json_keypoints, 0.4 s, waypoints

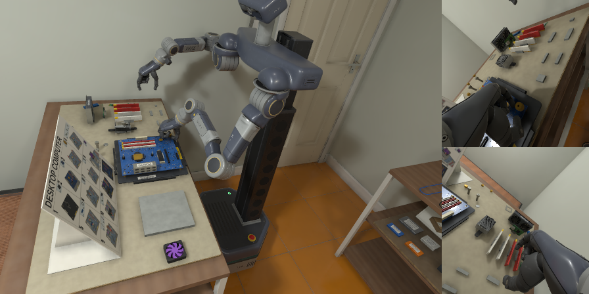R 431 -350 181, 0 0 -100, 100 0 0, 40, tips 15 9 124, 15 84 125, 6 44 74, -10 40 66, -21 39 59. L 370 -91 34, 0 0 -100, -87 50 0, 9, tips 17 -30 107, 18 -64 108, 6 -43 74, -10 -41 66, -22 -39 59. Base. Camera 599 971 797, -35 -73 -58, -93 34 14
{"right": {"points": [431.4, -350.6, 301.2, 401.4, -350.4, 181.2, 461.2, -350.5, 181.2], "thumb": [14.9, 9.1, 124.2], "index": [14.8, 84.2, 125.3], "middle": [6.0, 43.5, 74.3], "ring": [-9.7, 40.2, 65.7], "little": [-21.2, 39.2, 59.4]}, "left": {"points": [370.1, -90.6, 154.4, 358.0, -83.5, 34.3, 382.9, -97.6, 34.4], "thumb": [16.8, -29.9, 106.6], "index": [17.7, -63.7, 107.9], "middle": [6.3, -43.3, 74.5], "ring": [-10.2, -40.6, 65.8], "little": [-21.5, -39.2, 59.2]}, "base": [0.0, 0.0, 0.000]}

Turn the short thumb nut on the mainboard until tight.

{"right": {"points": [430.6, -351.2, 301.3, 400.4, -351.1, 181.3, 460.7, -351.2, 181.3], "thumb": [15.6, 8.8, 124.2], "index": [15.5, 84.7, 125.3], "middle": [6.0, 43.9, 74.0], "ring": [-9.7, 40.3, 66.2], "little": [-20.7, 39.2, 59.5]}, "left": {"points": [347.8, -106.4, 154.3, 336.0, -99.3, 34.3, 360.3, -113.2, 34.3], "thumb": [16.8, -29.9, 105.7], "index": [18.0, -62.8, 107.1], "middle": [6.3, -43.3, 74.6], "ring": [-10.3, -40.6, 65.9], "little": [-21.3, -39.3, 59.2]}, "base": [0.4, 0.0, 0.000]}
